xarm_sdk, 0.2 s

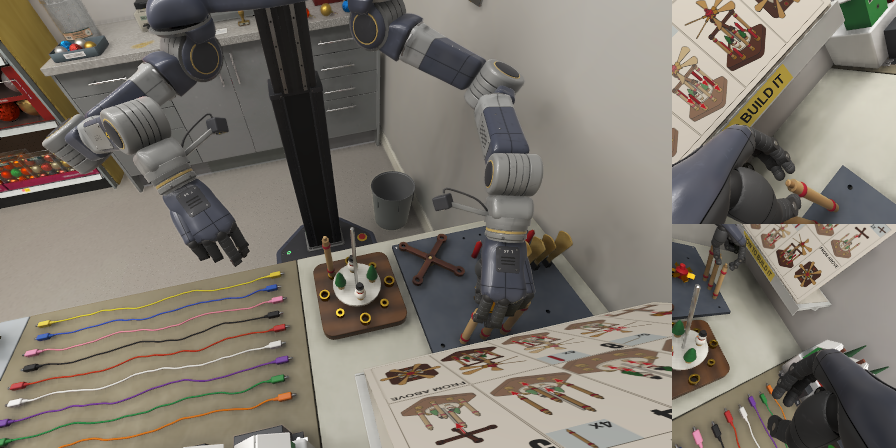R 512 -171 268, 0 0 -100, 86 51 0, 17, tips 15 31 124, 24 63 126, 6 63 125, -10 40 66, -21 39 60. L 667 238 153, 8 -3 -100, -94 33 -8, 22, tips 15 -28 124, 24 -65 125, 7 -65 125, -10 -40 66, -21 -40 59. Base. Camera 883 -16 708, -65 5 -76, 19 98 -9
right.set_servo_cartesian([512.4, -171.0, 267.5, 180.0, -0.1, 120.5])
right.set_gripper_position(148)
right.move_thumb(15.2, 31.1, 124.3)
right.move_index(23.8, 63.1, 125.5)
right.move_middle(5.7, 62.6, 124.9)
right.move_ring(-9.8, 40.3, 66.0)
right.move_little(-21.4, 38.8, 59.5)
left.set_servo_cartesian([667.1, 237.6, 153.4, -175.3, -0.2, -109.6])
left.set_gripper_position(192)
left.move_thumb(14.6, -28.4, 124.3)
left.move_index(23.7, -64.9, 125.2)
left.move_middle(6.5, -65.3, 125.4)
left.move_ring(-10.0, -39.9, 65.9)
left.move_little(-21.2, -39.5, 59.1)
base.move(0.0, 0.0, 0.0)

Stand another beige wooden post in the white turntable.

right.set_servo_cartesian([512.5, -170.9, 267.7, 180.0, -0.2, 120.5])
right.set_gripper_position(146)
right.move_thumb(15.3, 30.9, 124.3)
right.move_middle(5.7, 62.5, 124.9)
right.move_ring(-9.9, 40.3, 66.1)
right.move_little(-21.0, 39.2, 59.5)
left.set_servo_cartesian([667.4, 237.9, 139.6, -174.9, -0.2, -109.6])
left.set_gripper_position(191)
left.move_thumb(14.8, -28.3, 124.3)
left.move_index(23.8, -65.0, 125.1)
left.move_middle(5.8, -65.4, 125.2)
left.move_ring(-10.1, -39.9, 65.8)
left.move_little(-20.9, -39.6, 59.2)
base.move(-0.2, -0.1, 0.0)
